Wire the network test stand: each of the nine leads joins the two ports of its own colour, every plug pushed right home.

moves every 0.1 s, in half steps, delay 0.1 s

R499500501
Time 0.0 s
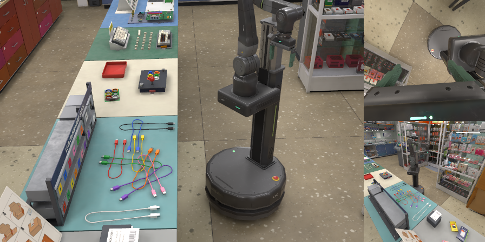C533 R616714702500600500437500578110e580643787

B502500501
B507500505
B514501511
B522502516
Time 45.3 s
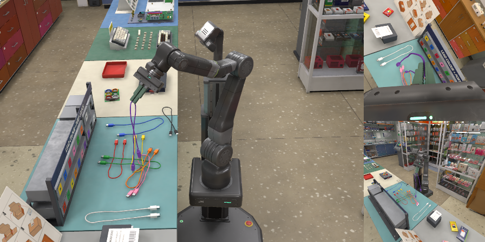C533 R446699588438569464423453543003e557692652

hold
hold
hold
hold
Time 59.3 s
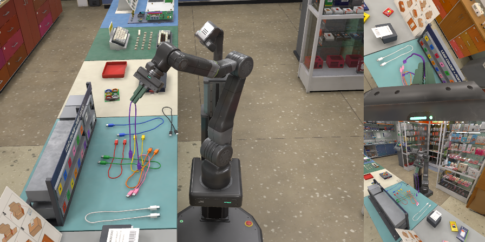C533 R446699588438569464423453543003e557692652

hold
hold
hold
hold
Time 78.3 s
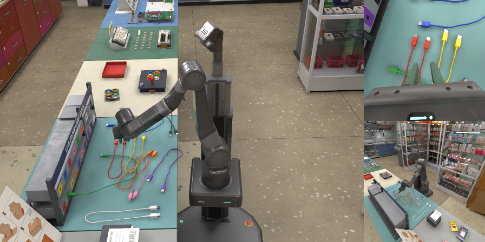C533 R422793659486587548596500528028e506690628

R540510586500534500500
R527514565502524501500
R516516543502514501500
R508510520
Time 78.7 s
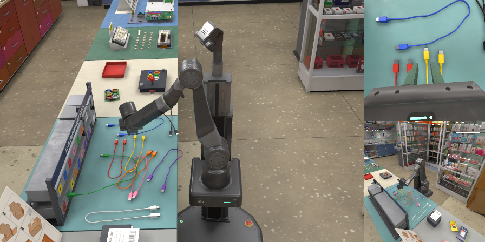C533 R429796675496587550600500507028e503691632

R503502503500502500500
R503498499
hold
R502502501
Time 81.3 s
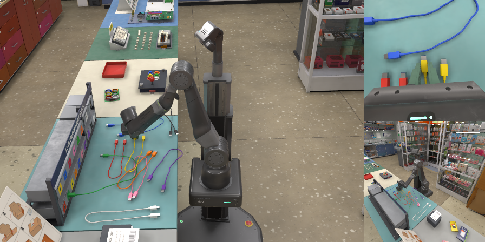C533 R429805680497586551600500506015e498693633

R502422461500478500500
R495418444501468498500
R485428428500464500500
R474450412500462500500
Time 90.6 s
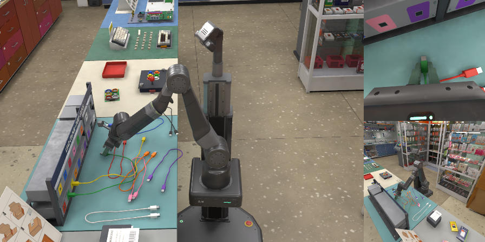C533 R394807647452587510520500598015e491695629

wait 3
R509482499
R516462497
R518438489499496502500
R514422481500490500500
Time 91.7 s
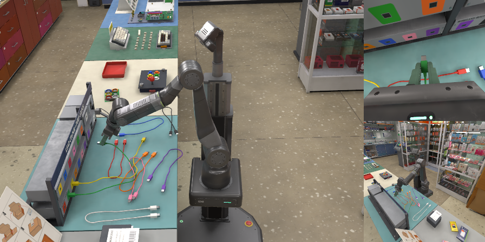C533 R392782638451587505509500600015e504691628

R446428451500484500500
R447442456500486500500
R457476471
R471508486499496502500
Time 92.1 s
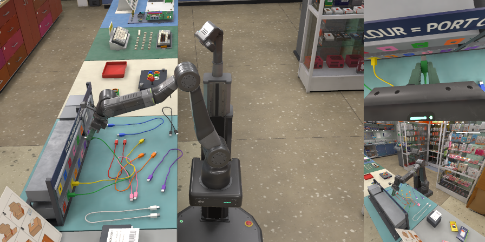C533 R381770630451587500500500600015e499693626

R487514496
hold
hold
hold
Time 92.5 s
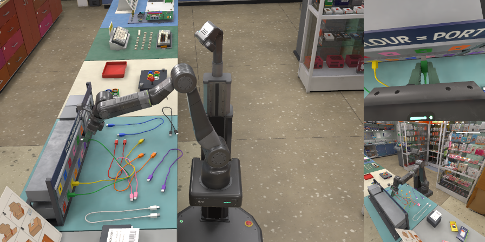C533 R379772629450587500499500600015e497693626

R496500501
R489500501
R487500500
R488498498
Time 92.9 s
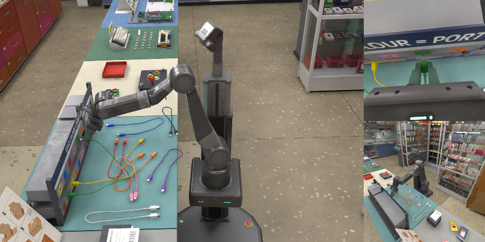C533 R377773629450587500499500600015e495694626

R488498498
R485500500
R481500500
R477502499501500504500
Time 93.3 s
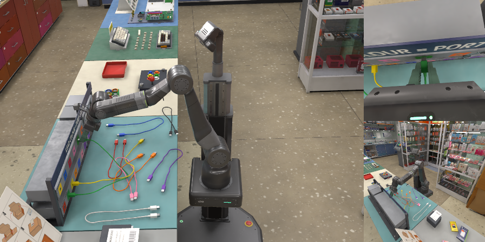C533 R374772629451587500499500600015e492695625

R475508498500500506500
R476510496499500508500
R477506499501500504500
R479502500499500502500
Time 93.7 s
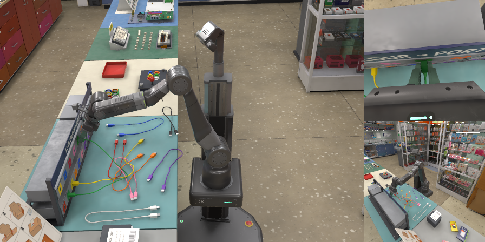C533 R373773629449586500499500600015e490696625

R489500501500500500500
R498500499
R500500500
hold
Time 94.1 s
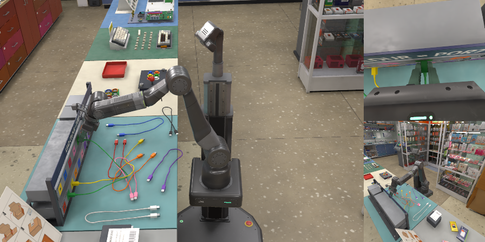C533 R373772629450587500499500600015e491695625

R498500499500500500500
hold
hold
R498500499500500500513
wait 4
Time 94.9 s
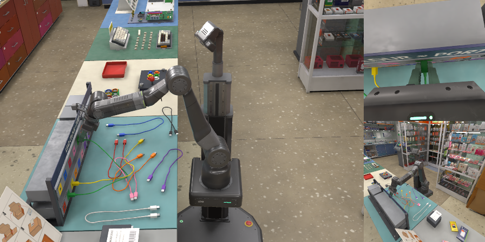C533 R373772629450587499499500600025e491696625

hold
hold
hold
hold
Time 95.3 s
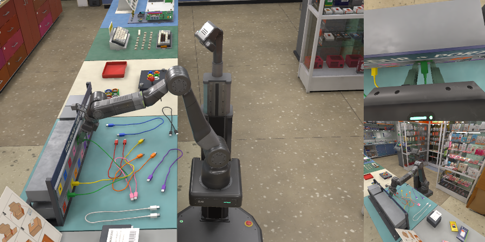C533 R373773629450587500499500600028e491696625

R511484499
R521468498499504502500
R535456501501520503500
R544460501500538500500
R554478501500550500500
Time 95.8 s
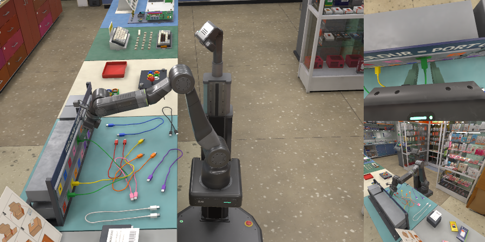C533 R378766630450586505509500600028e498693625

R560498502500558500500
R563514506500564500500
R565526506500568500500
R568532505500572500500
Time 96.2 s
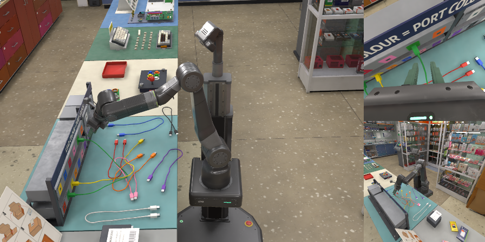C533 R390767630456587525550500587028e504691623

R570534506500574500500
R569536507500574500500
R569538507500574500500
R569538507500574500500
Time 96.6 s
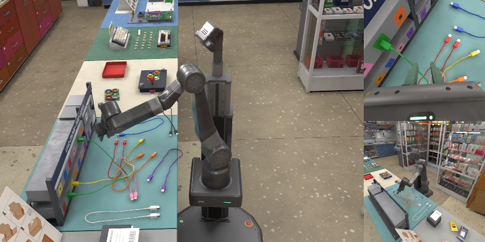C533 R405774632475586544587500549028e503692621

R570536506500574500500
R570536506498574499500
R570536506498574499500
R569538507500574500500
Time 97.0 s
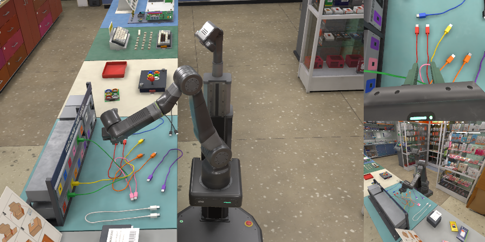C533 R419782633501587550600500497028e500693619

R567540509501574498500
R560542511501572498500
R549542511500566500500
R534540511500548500500
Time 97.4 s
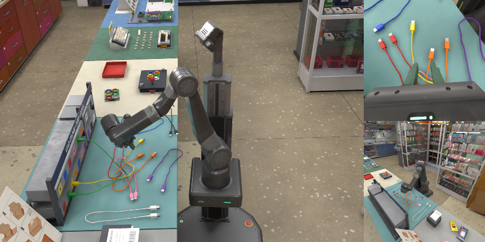C533 R432791635527586543585500447028e495695619

R520532509500528500500
R509518505500514500500
hold
R500500500
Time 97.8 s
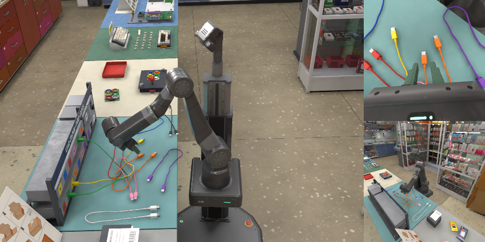C533 R436797637535586536572500431028e492696620

hold
R502500501499498502500
R505510504496498505500
R508520507494498506500
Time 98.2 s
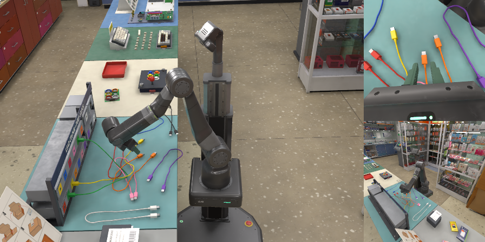C533 R436798637533587536573500432028e493695620

R511530512491498508500
R514536515489496509500
R515536513
R512530510
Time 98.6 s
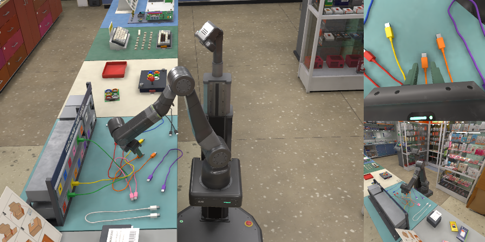C533 R438805640528591531574500433028e494695622

hold
R504504501
hold
hold
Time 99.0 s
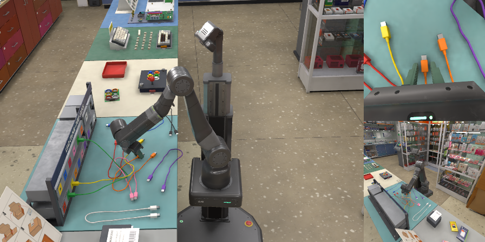C533 R439807641528591531574500433028e493695622

R500498500499500502472
hold
hold
R503500499
hold
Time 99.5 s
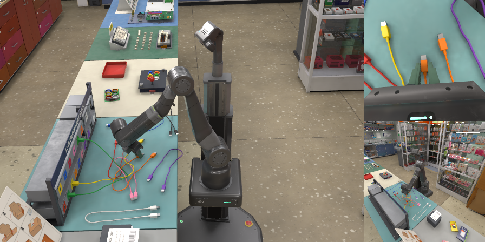C533 R439807641528591531574500433015e493695622

hold
R497484495
R491464489500498500500
R485442481500478500500
R481430475503456499500
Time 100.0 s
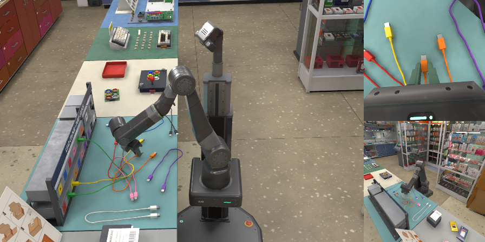C533 R437800639526591532578500438015e497694622

R474422469503440499500
R467424464503432499500
R457434459503428499500
R448450452503426499500
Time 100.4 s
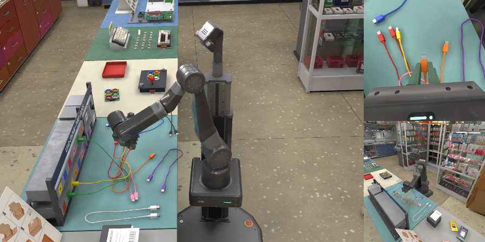C533 R429785631508590543598500481015e505691621

R437470446502426501500
R432484444502428501500
R430496444502428501500
R430502442501428503500
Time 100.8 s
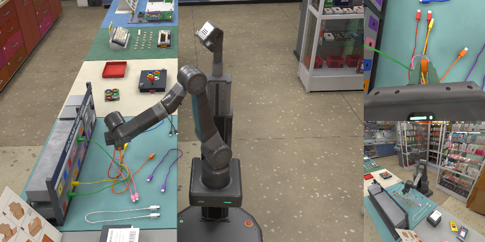C533 R415781620485589543594499534015e504692617

R430504442501428503500
R430504442501428503500
R430506444501426503500
R429508446501426504500
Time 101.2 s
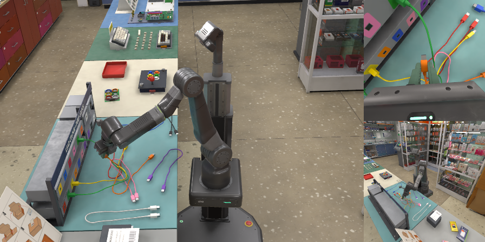C533 R400782607464589530563499577015e501693615

R429518452499428504500
R431530459499428504500
R441544473499434502500
R456552488499444502500
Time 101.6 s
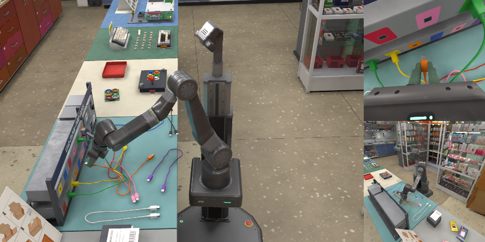C533 R385788598453588508516499599015e493696613

R467548498499464502500
R479536502499482502500
R490520499
hold
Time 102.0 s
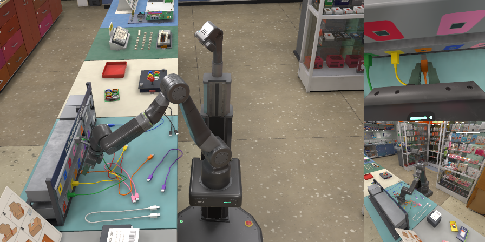C533 R380796598451587500499500600015e487699613

hold
hold
R497498501
R491498501
R487498500
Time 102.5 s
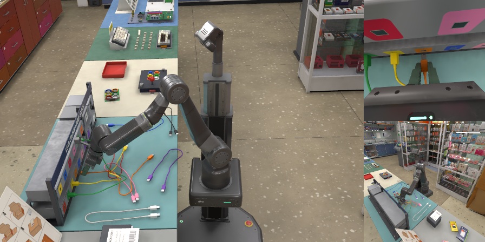C533 R379796598451587500499500600015e486699613

R487498500
R487498500
R485500501
R481500500499500502500
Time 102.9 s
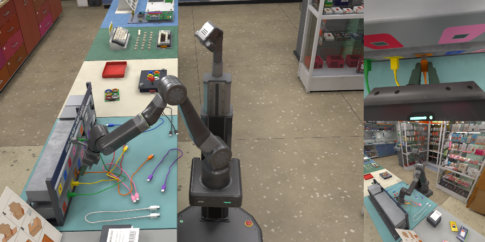C533 R376796598451587500499500600015e484700612

R477502501501500504500
R475506498500500506500
R473510498499500508500
R480504498
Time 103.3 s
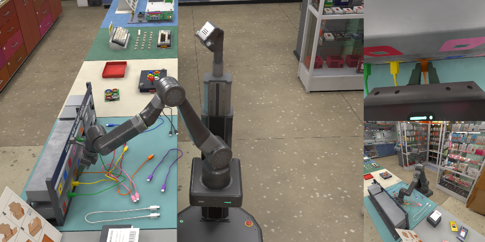C533 R374796598450587500499500600015e482702612

R481500500499500502500
R490500499500500500500
R498498499500500500500
R500498500
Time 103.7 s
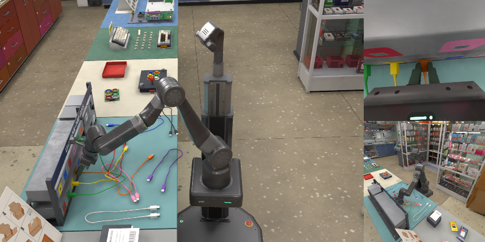C533 R374796598451587500499500600015e482701612

hold
hold
R498498499500500500513
hold
hold
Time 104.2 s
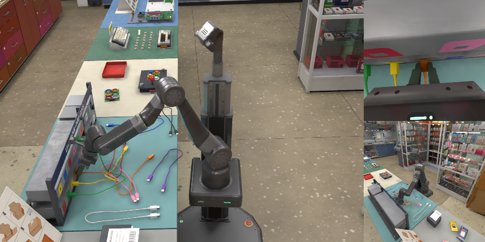C533 R374796598451587500499500600015e482701612

hold
hold
hold
hold
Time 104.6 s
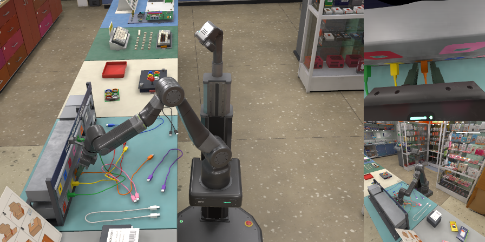C533 R373796598451587500499500600028e482701612

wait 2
R513484500500500500497
R523468501499498502497
R536454499499482504500
R545454496499466504500
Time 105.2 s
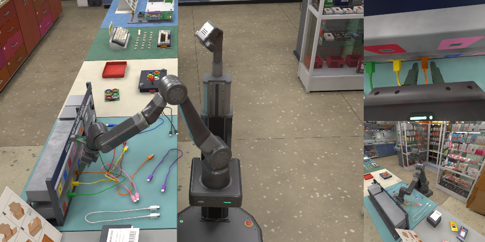C533 R378791598450587497494500600025e488698614

R557466491499452504500
R568482486499446504500
R571494483499444504500
R569502482498446506500
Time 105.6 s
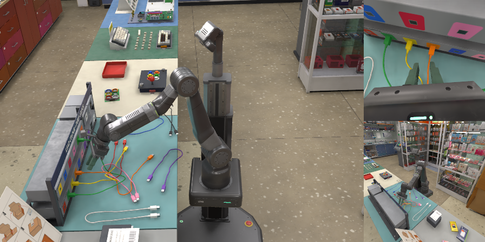C533 R391786595452585478458500591025e500693620

R569508482498446506500
R569508480497444503500
R572508479497442503500
R576512478495438503500
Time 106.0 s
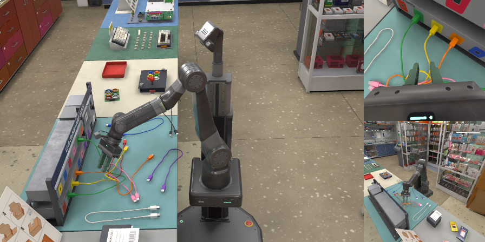C533 R405788591462583458426500567025e507690623

R583512476495434503500
R588512476493430502500
R590514474493428502500
R590514476493428502500
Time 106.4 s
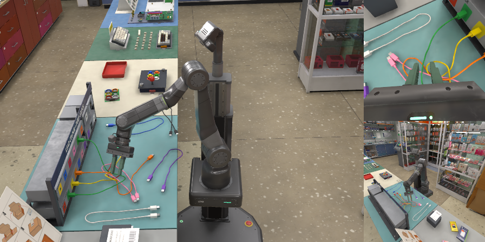C533 R423791586485580441403500524025e508690625

R586514475494430500500
R579516477494436498500
R559520481496452499500
R538518487498470499500
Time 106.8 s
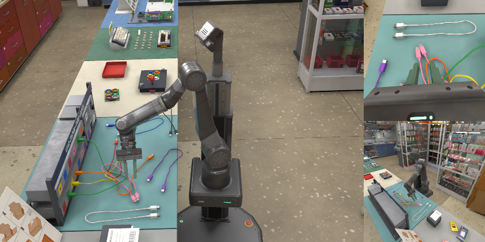C533 R438794581512577437402499480025e505691624

R520512492501486498500
R507504498501496498500
hold
hold
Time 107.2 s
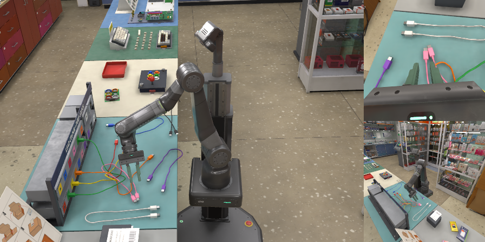C533 R441796580517577438403500474025e503691623

R506514494
R508530488500502500500
R509538484500504500500
R508538482
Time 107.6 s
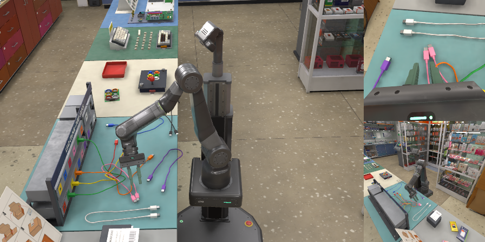C533 R442801578516577438403500476025e501692622

R506532475
R500524468
R501512465
R504504468
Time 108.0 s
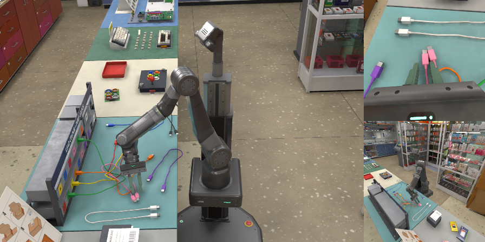C533 R442807572516577438403501476025e497694619

R505500478
hold
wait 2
R502500501500500500475
hold
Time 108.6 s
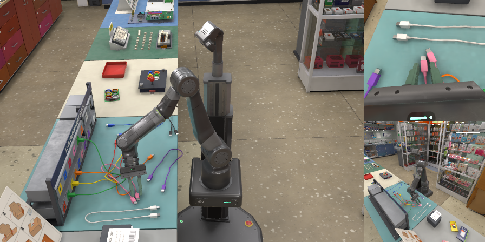C533 R442806569515576437403500476025e498694618

hold
hold
hold
hold
